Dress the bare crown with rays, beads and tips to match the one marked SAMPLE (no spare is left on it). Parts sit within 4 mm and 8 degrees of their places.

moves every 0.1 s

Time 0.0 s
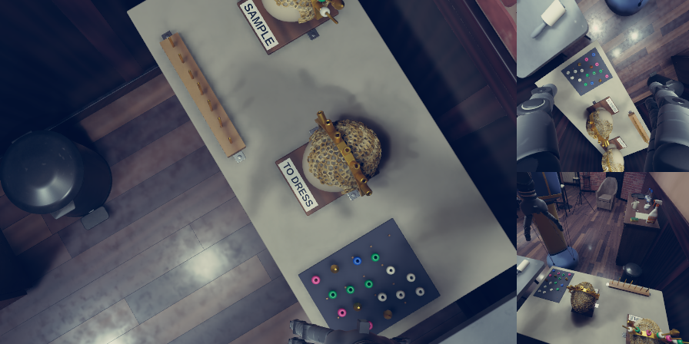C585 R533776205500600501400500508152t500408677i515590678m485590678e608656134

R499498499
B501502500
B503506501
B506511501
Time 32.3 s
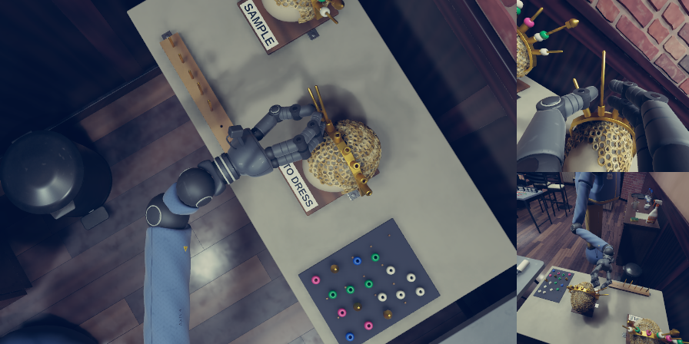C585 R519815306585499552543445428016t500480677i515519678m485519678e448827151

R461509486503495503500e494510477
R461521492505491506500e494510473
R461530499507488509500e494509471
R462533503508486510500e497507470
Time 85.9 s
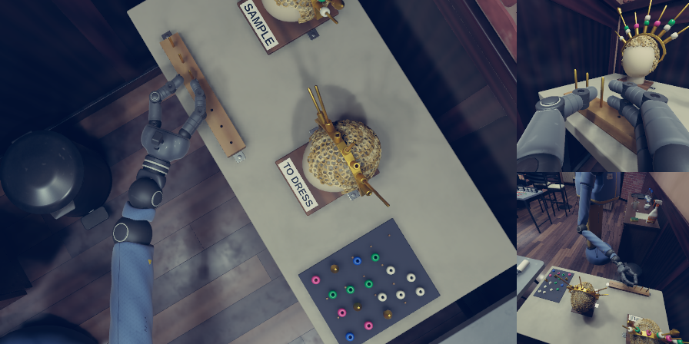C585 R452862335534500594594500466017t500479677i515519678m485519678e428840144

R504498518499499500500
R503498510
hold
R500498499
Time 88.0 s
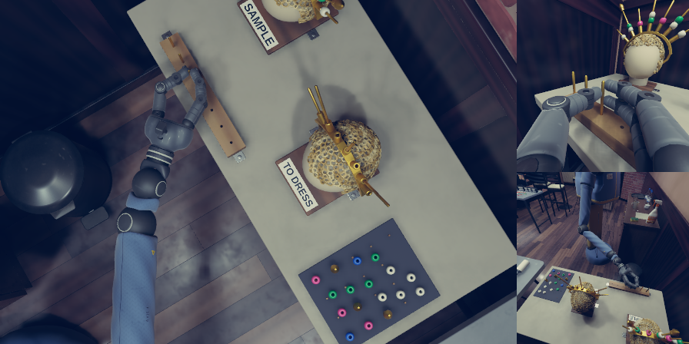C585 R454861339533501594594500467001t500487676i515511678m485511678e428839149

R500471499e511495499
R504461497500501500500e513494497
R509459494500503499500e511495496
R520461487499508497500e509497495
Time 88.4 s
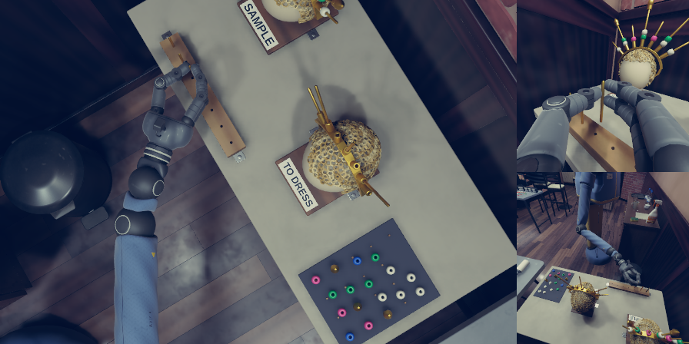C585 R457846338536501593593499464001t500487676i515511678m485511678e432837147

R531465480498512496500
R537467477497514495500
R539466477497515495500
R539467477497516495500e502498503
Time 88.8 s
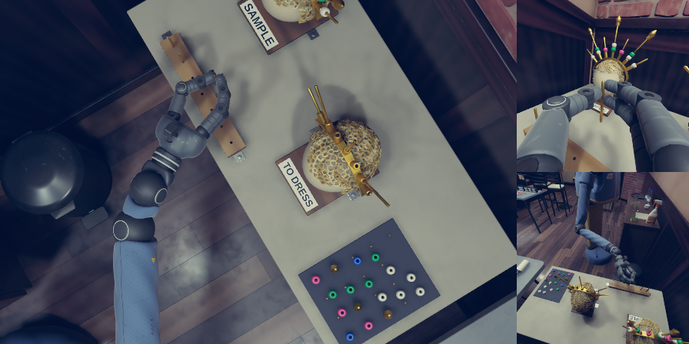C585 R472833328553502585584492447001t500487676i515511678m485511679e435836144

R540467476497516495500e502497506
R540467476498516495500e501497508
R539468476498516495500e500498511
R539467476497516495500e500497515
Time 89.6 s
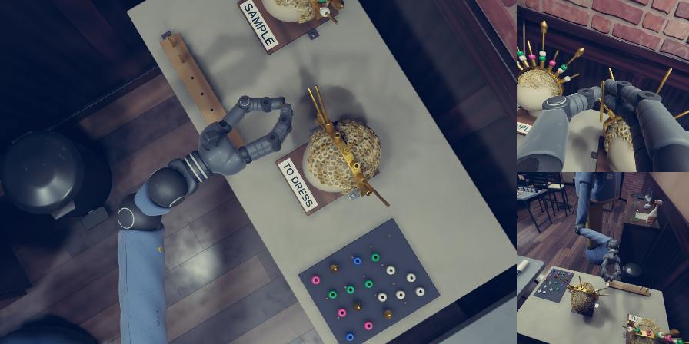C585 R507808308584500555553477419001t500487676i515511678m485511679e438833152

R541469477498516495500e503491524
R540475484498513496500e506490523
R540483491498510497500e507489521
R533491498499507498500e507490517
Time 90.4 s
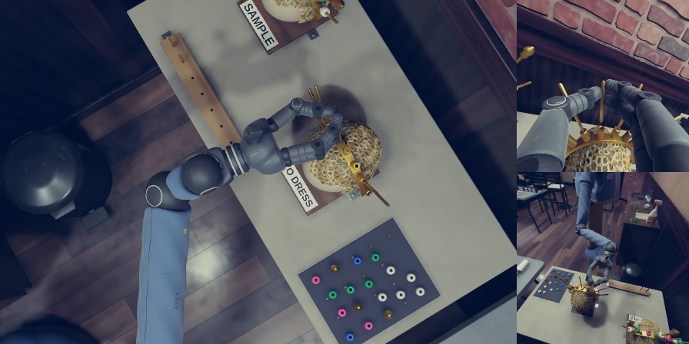C585 R528799303592496539537472411001t500487676i515511678m485511679e442827162

hold
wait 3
R499499499
R500500498
R500502496501500501500
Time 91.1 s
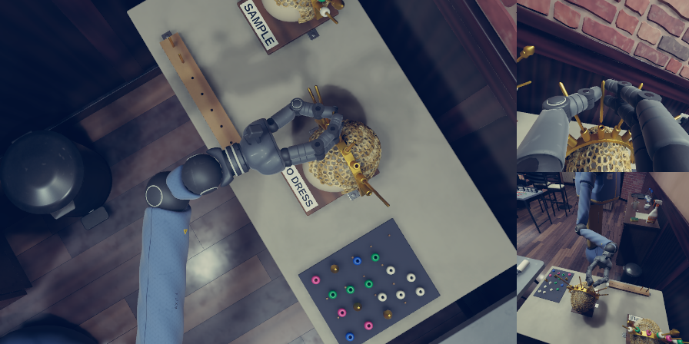C585 R528800303592497539537472411001t500487676i515511678m485511679e442827162

R500503496
R500503497t500508497m500492496
R500502498
R500501498
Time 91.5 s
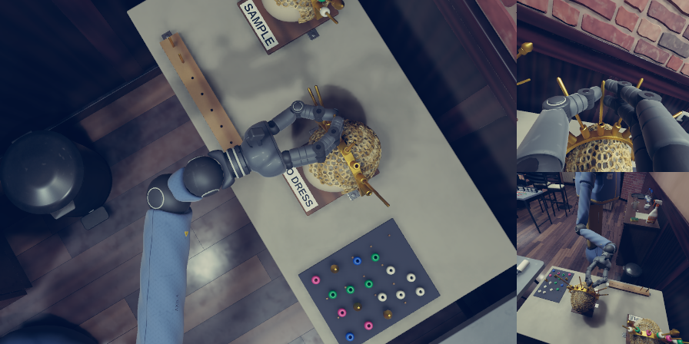C585 R529802302592497539537473411001t500487677i515511678m485511678e442828161

R499500498
R499499498
R499499498
R500499498
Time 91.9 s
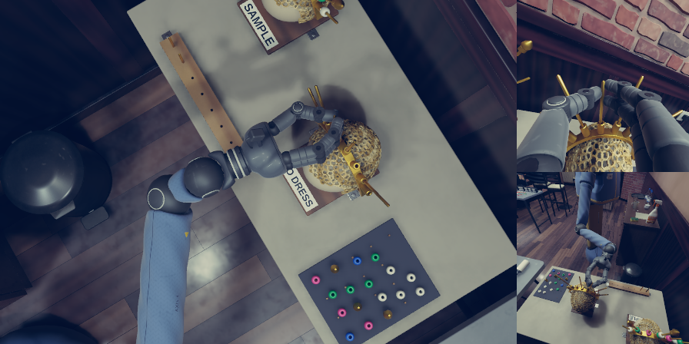C585 R529803302592497539537473411001t500487677i515511678m485511678e442828160

R499500499
R499500499
R499500498
R500502497
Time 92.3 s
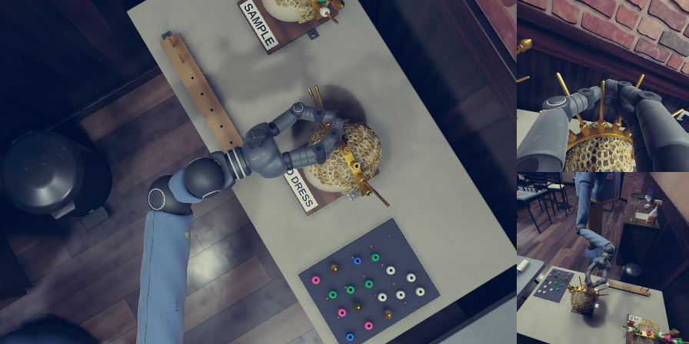C585 R529804302592497539537473411001t500487677i515511678m485511678e441828160

R500503497
R500503498
R499503498
R499503497
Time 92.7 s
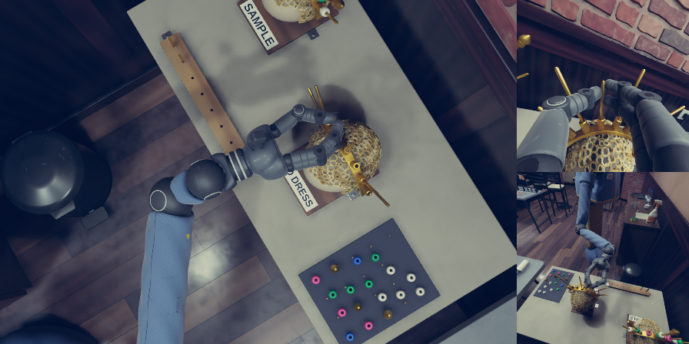C585 R529806301592497539537473411001t500487677i515511678m485511678e441829159

R499503497
R500503498
R500503498
R500503498
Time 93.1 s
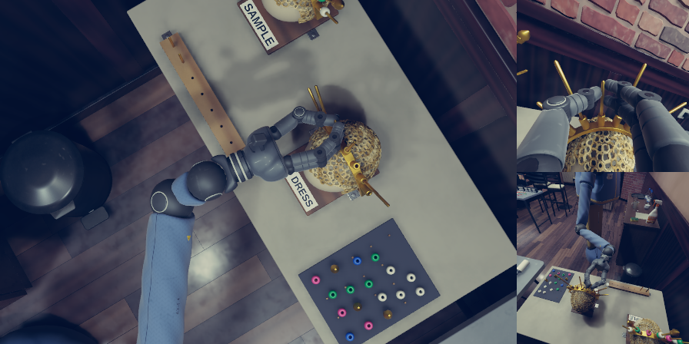C585 R530808300592497539537473411001t500487677i515511678m485511678e441829158

R499501498
hold
hold
hold
Rt500504499i500497499m500496499
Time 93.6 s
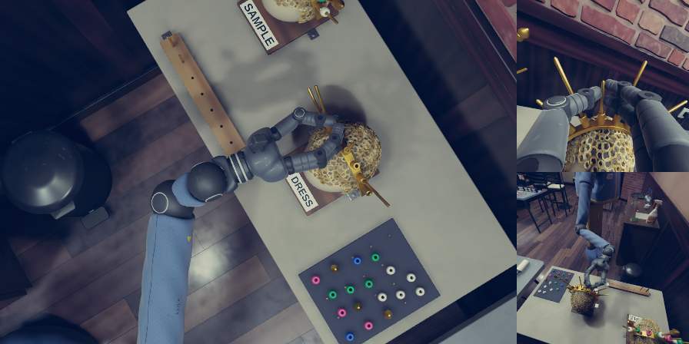C585 R530809300592497539537473411001t500487677i515511678m485511678e441829158

Rt500499500i500499500m500499500
Rt500499500i500502500m500502500
Rt500497500i500503500m500503500
Rt500497500i500504500m500504500
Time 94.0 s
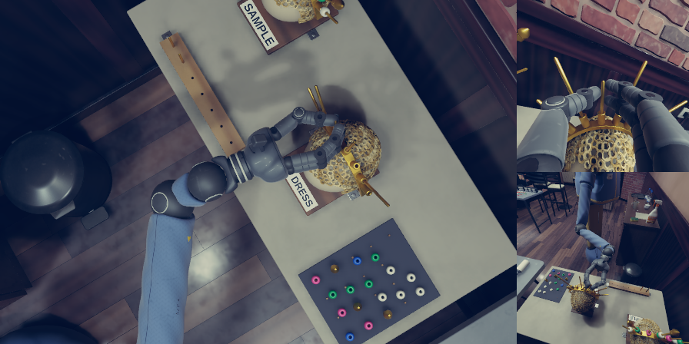C585 R530809300592497539537473411006t500485677i515513679m485514678e441829158

Rt500494500i500507500m500506500
hold
hold
Ri500501500
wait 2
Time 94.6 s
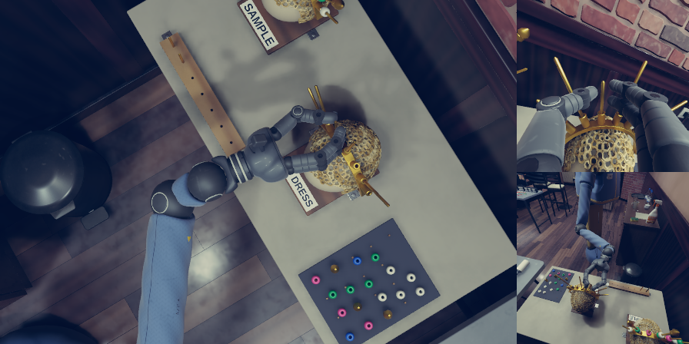C585 R530809300592497539537473411017t500479677i515519679m485519678e441829158

hold
R486499493e498502497
R472500488e493506492
R461504490500498501500e489510488
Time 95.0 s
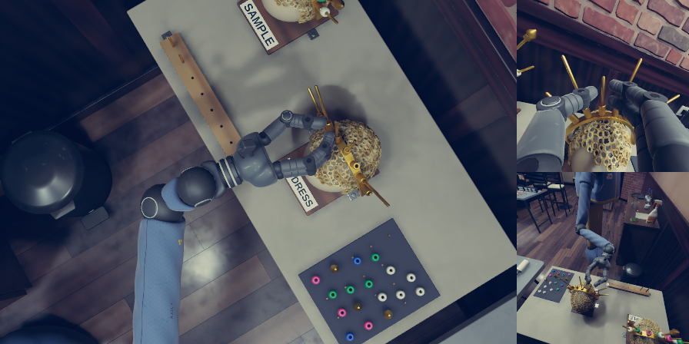C585 R522810298592498540538473411017t500479677i515519679m485519678e439831156

R457509498501495501500e487511488
R457518508502491502500e488510487
R458524517503489503500e491508487
R458528521503487503500
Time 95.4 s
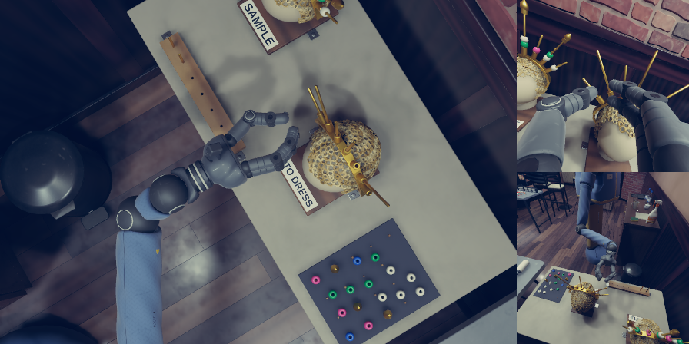C585 R505818303586500551550477416017t500479677i515519679m485519678e434835150

R458529522503486503500
R458528522503486504500e496505488
R458527522503485504500e498503489
R457528522503485504500e499503490
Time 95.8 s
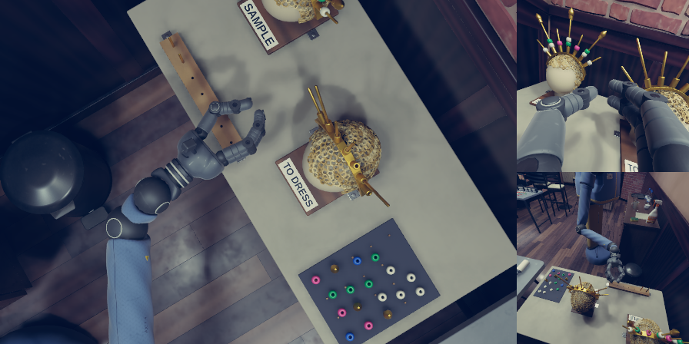C585 R488831313574501567566483427017t500479677i515519679m485519678e431838146

R457528522503485504500e498502493
R458529523503485504500e498502495
R459528522503485504500e499501497
R458528522503485504500e499501500
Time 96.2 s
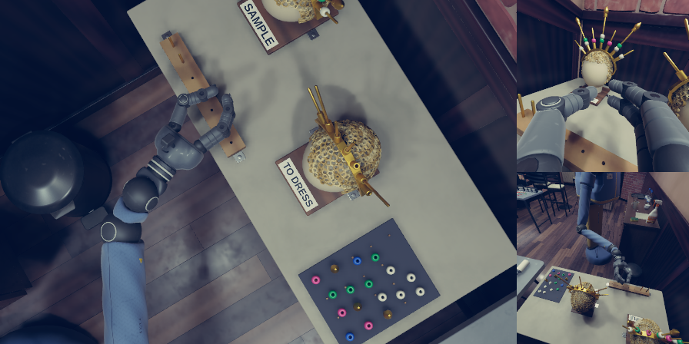C585 R470843323560502580580490441017t500479677i515519679m485519678e429839144

R459528522502485504500e499500503
R459528522502485504500e498500505
R460528522503486504500e497500508
R463526523503487503500
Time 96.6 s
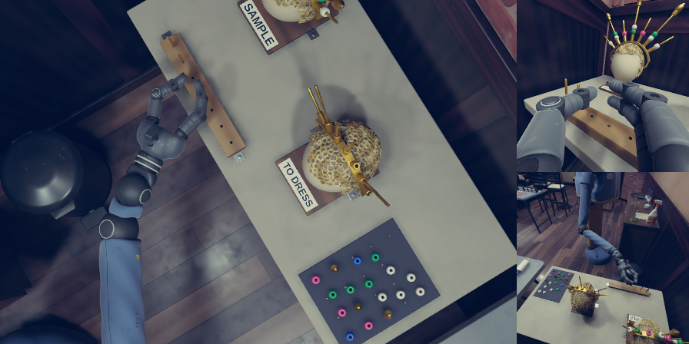C585 R453856333543501590590497457017t500479677i515519679m485519678e427840146

R469521524502488503500
R482514526501491502500
R495506527501495501500
R503501525
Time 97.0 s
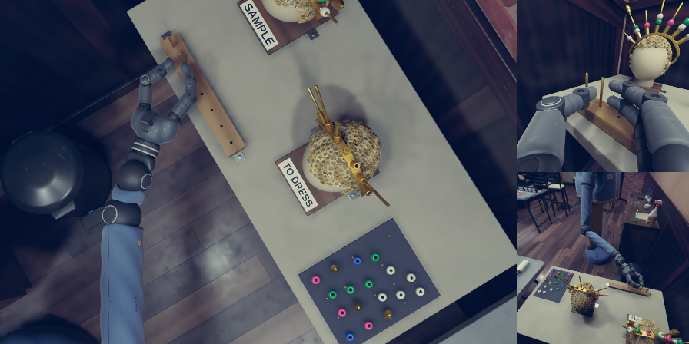C585 R447862345534499594594500466017t500479677i515519679m485519678e424839154

R505499519e502493521
R503498510499499500500e504494513
R502497503
hold
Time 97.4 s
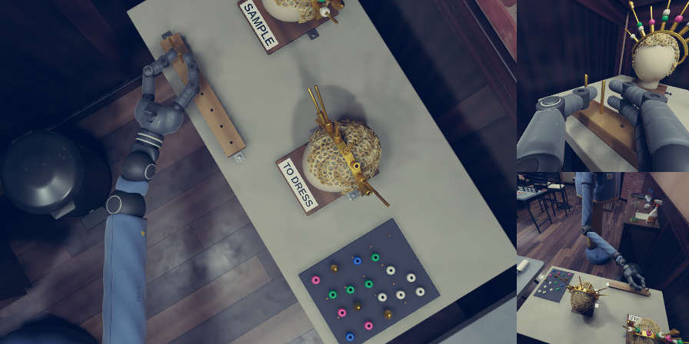C585 R448862349533500594594499467017t500479677i515519679m485519678e424837160

hold
hold
Rt500505500i500495500m500495500
Rt500506500i500494500m500494500
R499497499t500506500i500494500
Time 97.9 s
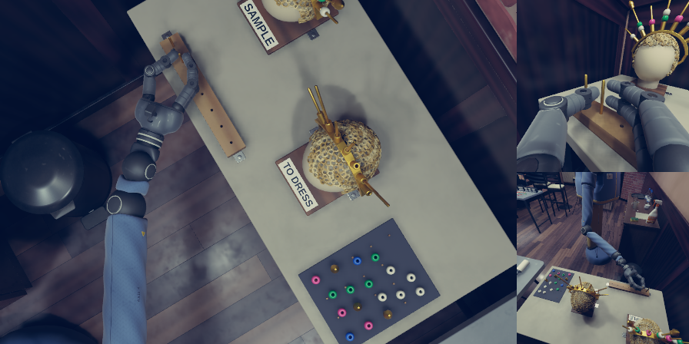C585 R448862349533500594594499467008t500484677i515515679m485515678e424837160

Rt500506500i500494500m500494500
Rt500506500i500494500m500494500
Rt500501499i500497499m500494499
Rt500503498i500497498m500498498
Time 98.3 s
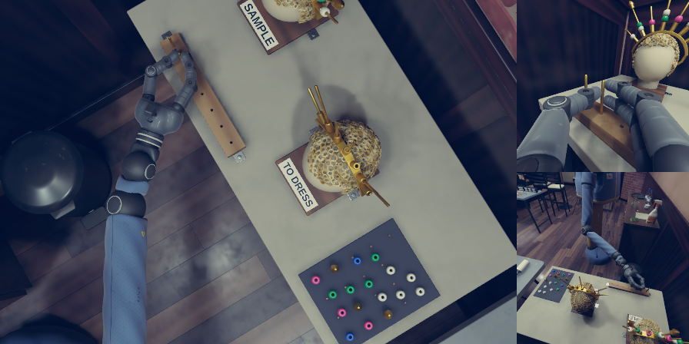C585 R448862349533500594594499467003t500486677i515511679m485511679e425837159

Rt500507497i500495497m500496498
Rt500510496i500494497m500495497
hold
Ri500493497m500494497
Rm500494498
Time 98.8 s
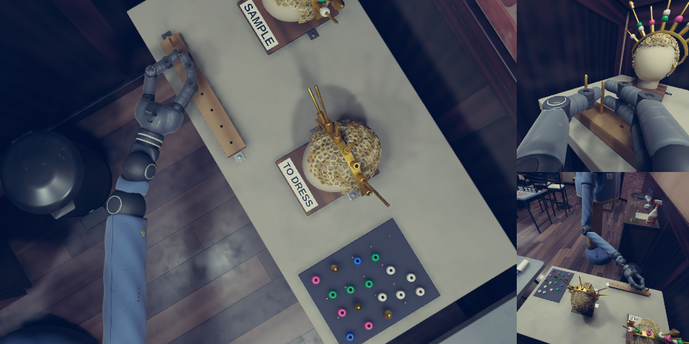C585 R448862349533500594594499467001t500487677i515511678m485511678e425837159

hold
hold
R499485499
R500471499
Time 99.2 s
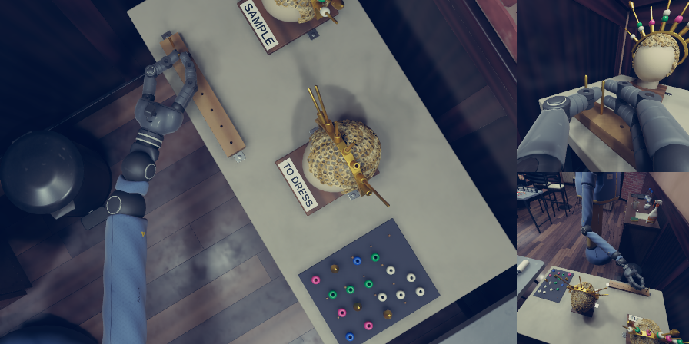C585 R448860349533500594594499467001t500487677i515511678m485511678e425837159

R504461496500501501500
R508460491501503501500e513496493
R519464482502506501500
R530471473502508502500
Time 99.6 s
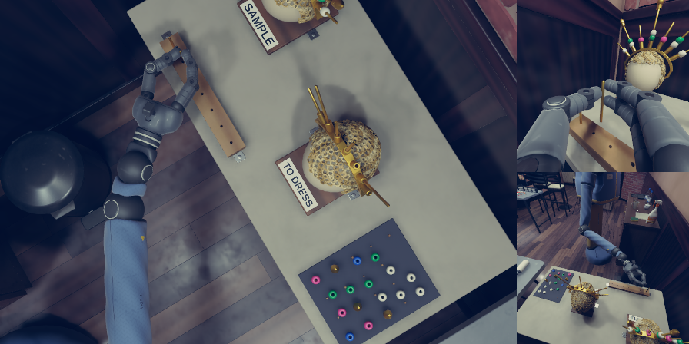C585 R452845345538500593593501462001t500487677i515511678m485511678e430836155

R536475468503510503500
R537475467503511503500
R537476467503511503500e505501484
R537476467503511503500e506500485
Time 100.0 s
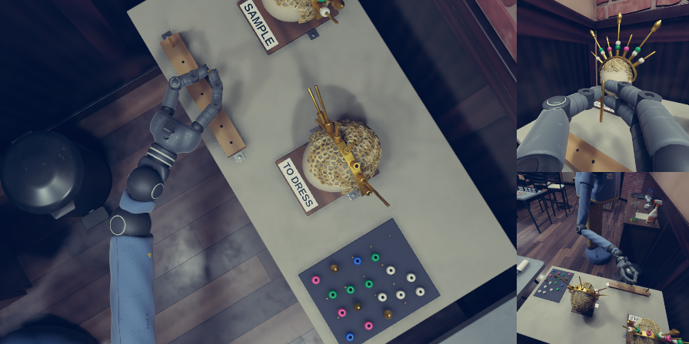C585 R468835331550500587586507450001t500487677i515511678m485511678e432837146

R538476466503511503500e504501487
R538476467503512502500e501502489
R538476467503512502500e501501491
R538475467503512503500e501500492
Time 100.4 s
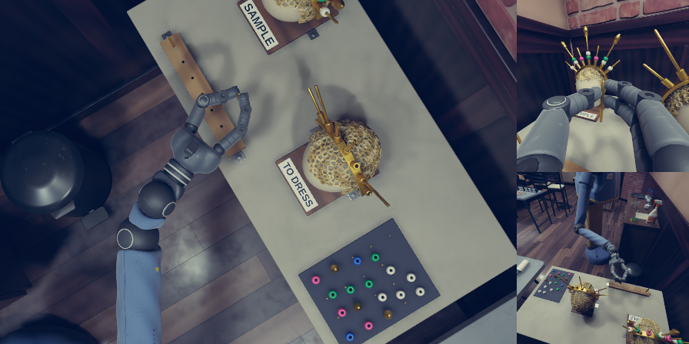C585 R482828319561499579579512439001t500487677i515511678m485511678e434837139

R537475466502511503500e502500492
R538475466502512503500e502500494
R538476467503512503500e502500497
R538475467503512503500e502499498
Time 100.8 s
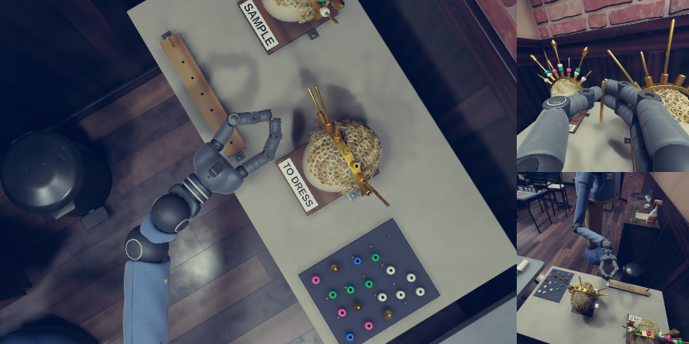C585 R501817303574500568566518427001t500487677i515511678m485511678e436837135

R538476467503512502500e502499499
R538475466502512502500e503498501
R538476466502512503500e503498502
R538475467503511503500e504497504
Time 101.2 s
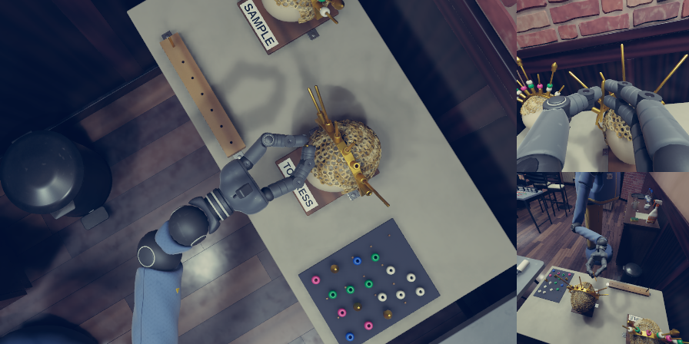C585 R515809291582501557555522420001t500487677i515511678m485511678e438836134

R538475467503512503500e504497506
R538477469502511503500e505496509
R539481477502510503500e507495511
R538488486502508502500e509493513
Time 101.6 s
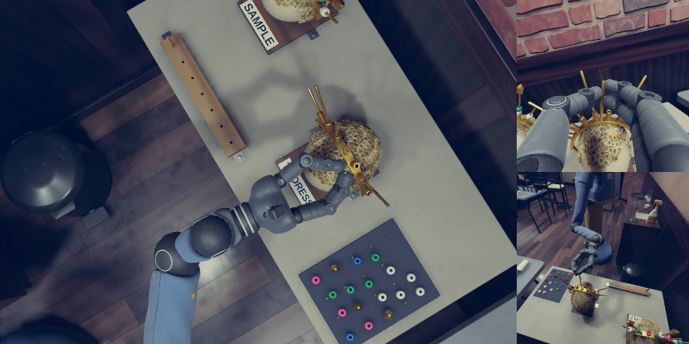C585 R534799277590504543540528413001t500487677i515511678m485511678e441834136

R531496497
R521500503500502500500
R510500503
hold
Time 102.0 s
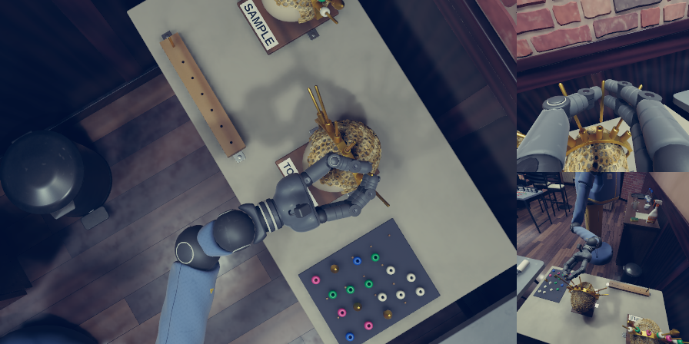C585 R544799277592505539536529412001t500487677i515511678m485511678e443832139

R498498499
hold
Ri500494498m500493497
hold
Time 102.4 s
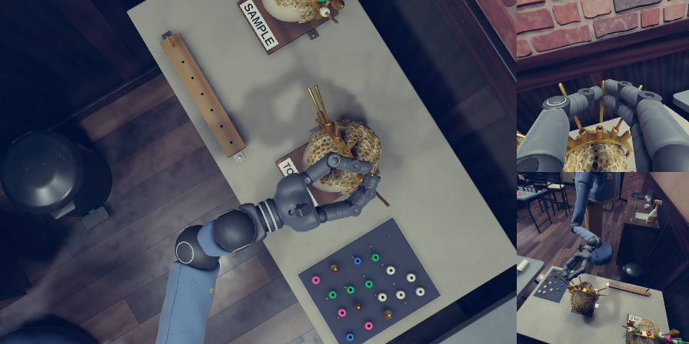C585 R544799277592505539536529412001t500487677i515511678m485511678e443832139

hold
hold
R498500500
R498502500501500501500
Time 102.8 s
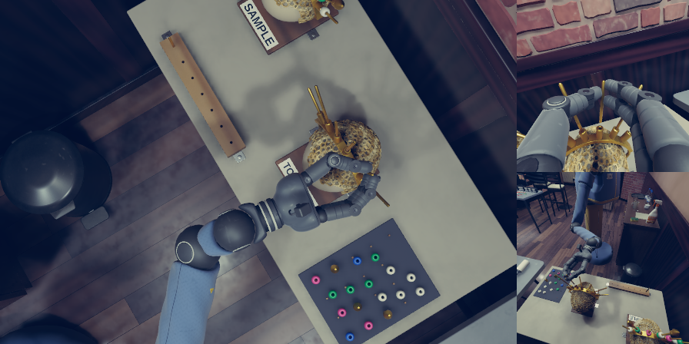C585 R544799277592505539536529412001t500487677i515511678m485511678e443832140

R498503500501500502500
R498503500
R498503501
R498502501
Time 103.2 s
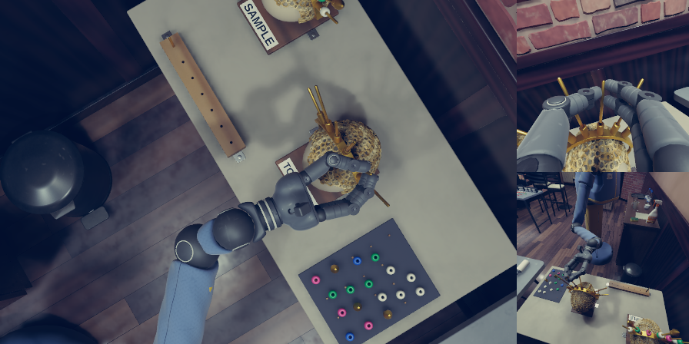C585 R543802277592506539536530412001t500487677i515511678m485511678e441833140

R498500500
R498500499
hold
R499499499
